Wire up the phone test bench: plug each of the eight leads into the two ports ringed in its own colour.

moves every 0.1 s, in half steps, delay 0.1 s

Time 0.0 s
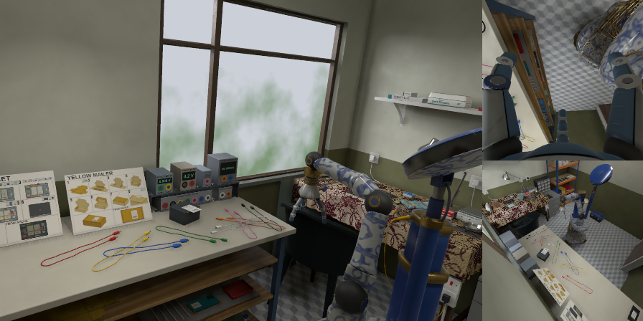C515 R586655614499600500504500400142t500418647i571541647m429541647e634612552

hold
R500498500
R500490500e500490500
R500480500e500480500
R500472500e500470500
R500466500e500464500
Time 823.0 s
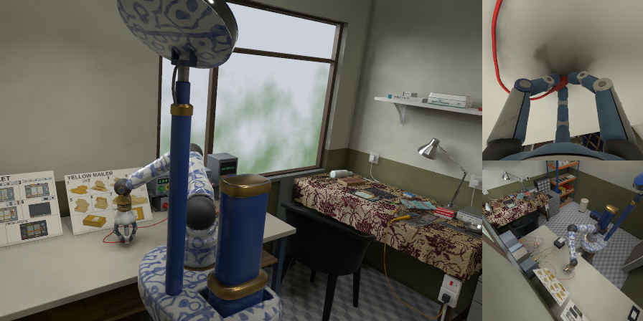C515 R392700612504600506599496488015t500486646i515509646m488508646e458596605

R501508499508500494500
R499504496516500487500
R499502496521500482500t500504498i497498499m504496498
R497500497527500479500i496498499m505496498
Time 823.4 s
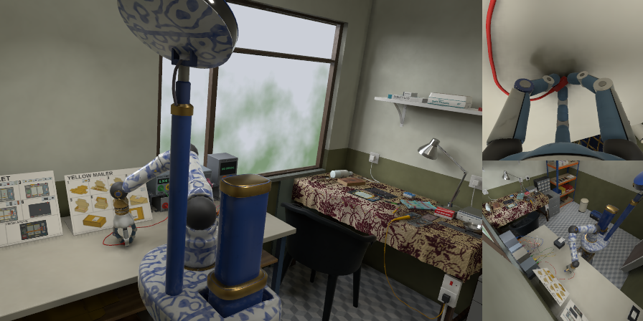C515 R392702612509599512599493488015t500486646i515509645m488507646e453595603

R499500496530500479500t500505498
R499500496531500477500t500504498
R499500496530500476500i497498499
R496500496530500476500i496498498
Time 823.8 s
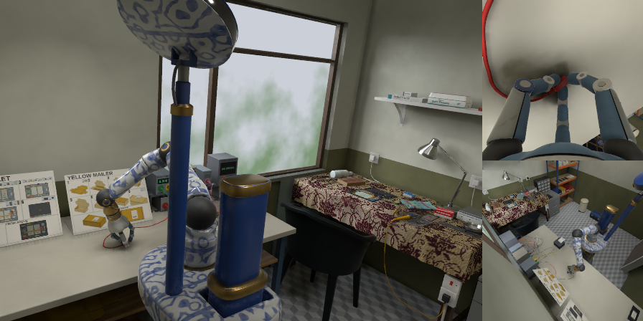C515 R391701611526591534596479484014t500487646i514509646m488508646e440594597

R496502496531500477500m506495497
R496502496531500477500e438532466
R497502494531500477500i497498499
R497502494531500477500
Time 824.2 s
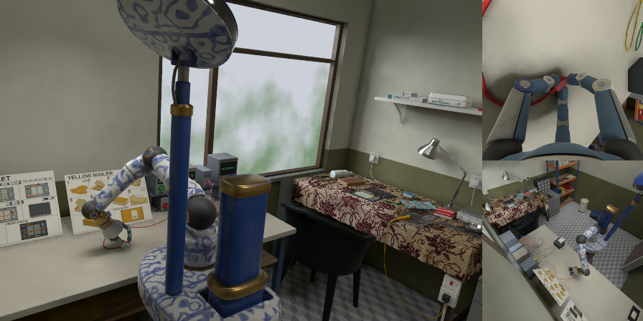C515 R391701611540575552592467477012t500487645i513508644m488508646e426598589

R499502496530498476500i500500501
R497502497530498476500
R497504497530500479500i499499499m503495497
R497502497523500483500m504495497
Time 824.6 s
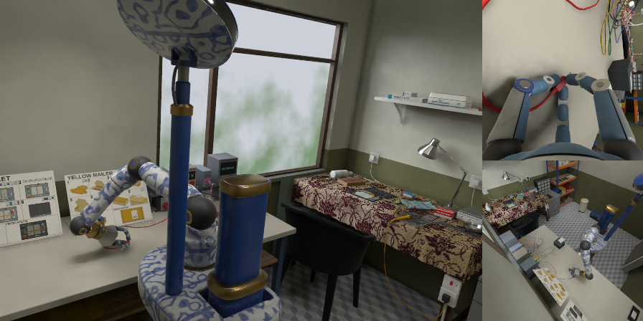C515 R390701610551554567585458469012t500487645i512508645m489508646e414607581

R499500499513498490500
R501500499t500502499i501500500m502496498
Ri502501501m501496499
hold
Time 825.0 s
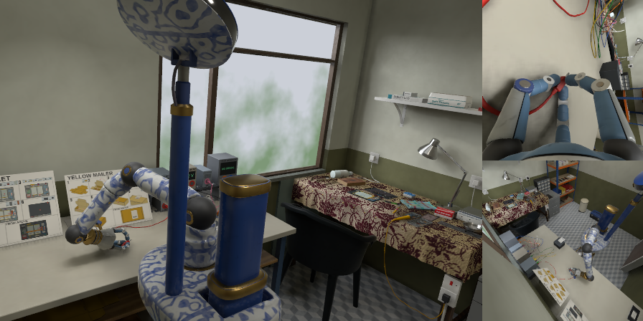C515 R390701610554545571583455466011t500487646i512507644m488508646e409612576

hold
R500502500
R500504500
R500504500t500503499i499499500m503496498
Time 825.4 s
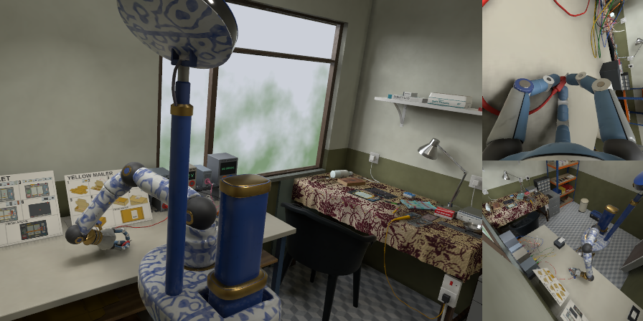C515 R390701610554545571583455466013t500486646i513508645m488508646e409612576

Rt500504499i498499499m503494498
R500500500t500505498i497498498m503493497
R500496500t500506497i496498498m505492496
Rt500509495i492495496m510489493
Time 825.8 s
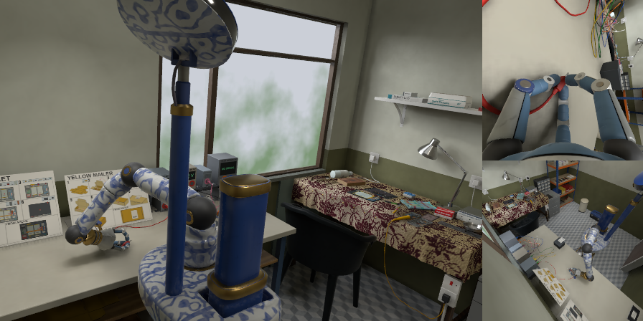C515 R390701610554545571583455466010t500487646i511506644m489508646e409612576

Rt500506497i497498499m506492496
Rt500504498i501500501m504493497
Rt500505498i502501501m505492496
R501496501i502501501m504492497
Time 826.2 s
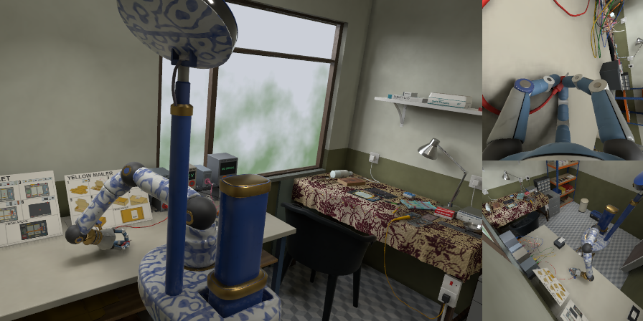C515 R390701610553545571583455466008t500487646i508504643m489508646e409612576

R501494501
R500488500m504493497
R500484500
R500480500
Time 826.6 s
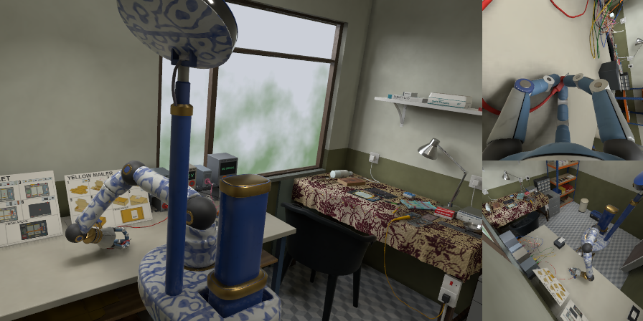C515 R390699610553545571583455466009t500487646i509505643m488507646e409611576

R500478500
R500476500
R500478500
R500488500
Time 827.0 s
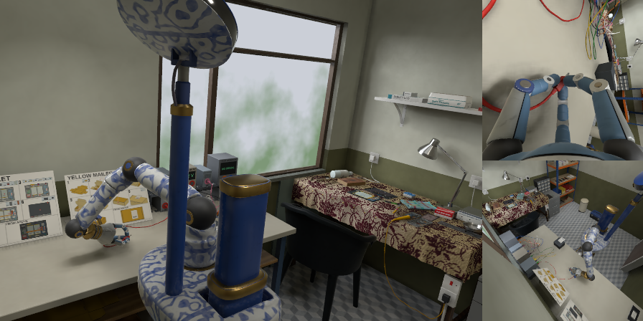C515 R390694610553545571583455466009t500487646i509505643m488507646e410607576

R500496500
hold
hold
R506492506499496501500
R514482511499490501500
